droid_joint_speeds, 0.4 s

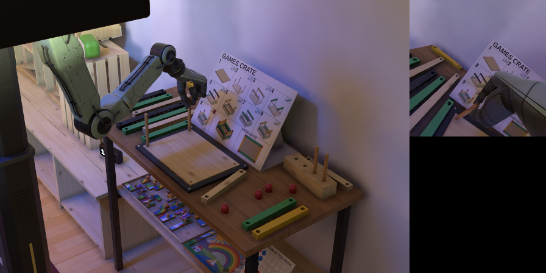R joints -13 11 105 -9 -80 13, 632 115 140, 0 0 -100, 100 -2 0, 0, tips 17 41 149, 22 68 150, 8 54 85, -14 51 75. Torso joints 745. Base. Camera -604 -1616 1289, 51 68 -52, 80 -60 0

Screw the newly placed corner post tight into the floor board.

[0.00, 0.00, 0.00, 0.00, 0.00, 0.00, 0.99, -0.030, 0.006, 0.000, 0.025, -0.004, 0.000, 0.000, 0.000, 0.000, 0.000, 0.000, 0.000, 0.000, 0.000, 0.000, 0.002]
